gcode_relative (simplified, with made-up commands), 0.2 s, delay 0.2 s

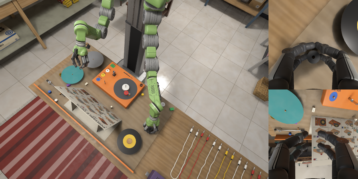R 599 -7 236, 47 17 -87, -19 98 9, 23, tips 18 -20 147, 18 19 147, -18 19 147, -18 -19 147. L 598 653 37, 33 27 -90, 64 -77 0, 0, tips 18 9 142, 18 -3 139, -18 -20 146, -18 22 146. Base. Camera 876 588 1114, -39 -20 -90, -61 78 10

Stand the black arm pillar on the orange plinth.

T2 G91 G1 X0.0 Y0.0 Z0.0 A0.0 B0.0 C0.0 S16.2
T2 M100 (thumb) 0.0 -6.0 -3.1
T2 M100 (index) 0.0 9.8 -3.9
T2 M100 (middle) 0.0 9.0 -3.8
T2 M100 (ring) 0.0 -9.5 -3.8
